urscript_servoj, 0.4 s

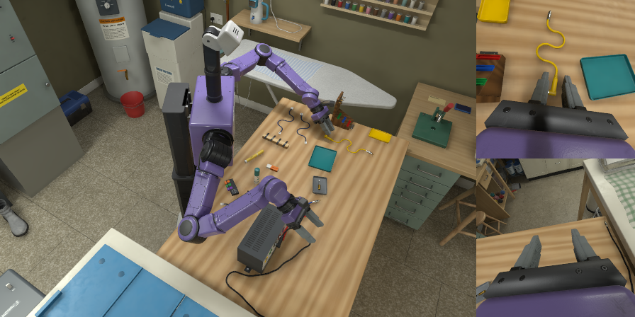R joints 146 128 60 138 -105 -99 -113, 416 -528 259, 71 -41 -58, -50 -87 1, 60. L joints 95 54 64 97 79 26 -1, 626 189 57, 55 -45 -71, -63 -77 0, 28. Torso joints 734. Base. Camera 166 -1108 1267, -1 67 -74, 100 2 0
servoj([2.5500, 2.2261, 1.0513, 2.4006, -1.8324, -1.7261, -1.9786]) # right
rq_move(91) # right
servoj([1.6547, 0.9452, 1.1143, 1.6856, 1.3800, 0.4602, -0.0120]) # left
rq_move(179) # left
set_torso([0.734])
set_base([0.000, 0.000, 0.0000])

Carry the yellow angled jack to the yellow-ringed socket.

servoj([2.5500, 2.2271, 1.0519, 2.4011, -1.8321, -1.7263, -1.9789]) # right
servoj([1.5653, 0.8792, 1.1183, 1.5939, 1.4394, 0.3780, -0.0730]) # left
set_base([0.000, 0.000, -0.0001])
